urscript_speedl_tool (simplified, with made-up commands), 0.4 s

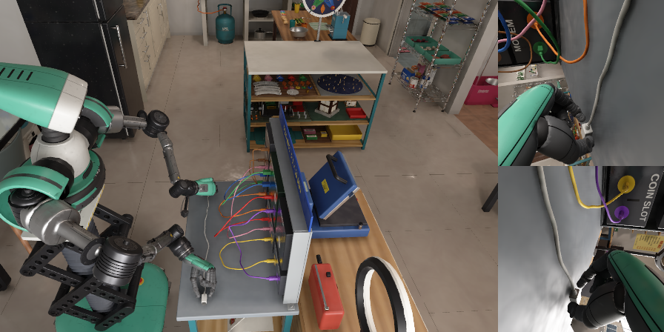R -131 1045 619, 5 65 -76, 100 0 7, 13, tips 15 28 125, 15 67 125, 6 44 74, -10 40 67, -21 39 59. L -162 1046 1130, -3 64 77, -100 0 -4, 12, tips 15 -28 124, 15 -66 125, 7 -44 74, -10 -40 66, -21 -39 59. Base. Camera 1840, 1 62 78, 100 -2 0

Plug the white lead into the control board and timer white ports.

right: speedl(in_tool([0.006, 0.002, 0.005, 0.01, -0.01, -0.01]), a=5)
right: rq_move(255)
right: set_thumb([0.000, 0.016, 0.000])
right: set_index([0.002, -0.014, 0.001])
right: set_middle([0.000, 0.000, 0.000])
right: set_ring([0.000, 0.000, 0.000])
right: set_little([0.000, 0.000, 0.000])
left: speedl(in_tool([0.005, -0.001, 0.004, 0.00, 0.00, 0.00]), a=5)
left: rq_move(247)
left: set_thumb([0.001, -0.013, 0.000])
left: set_index([0.002, 0.013, 0.000])
left: set_middle([0.000, 0.000, 0.000])
left: set_ring([0.000, 0.000, 0.000])
left: set_little([0.000, 0.000, 0.000])
set_base([0.000, 0.000, 0.000])
